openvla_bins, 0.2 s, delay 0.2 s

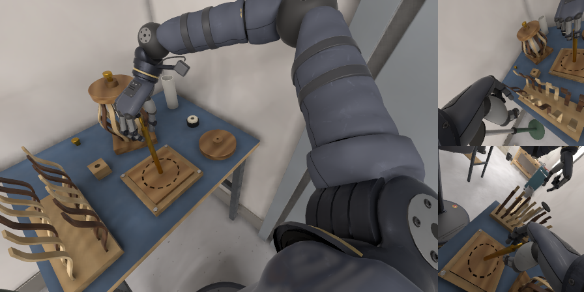R -197 -37 514, 0 68 73, -62 58 -54, 24, tips 15 27 124, 25 66 125, 6 66 125, -10 41 58, -22 40 54. L -437 76 283, 0 68 74, 33 70 -64, 11, tips 15 -29 124, 15 -65 125, 6 -44 74, -10 -40 66, -22 -39 60. Base. Camera 570, 0 -68 -73

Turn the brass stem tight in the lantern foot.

128 128 128 130 81 76 67 128 128 128 128 128 128 128 128 128 128 128 129 128 128 129 128 128 128 128 128 128 29 128 128 128 128 128 128 128 128 128 128 128 128 128 128 128 128 128 128
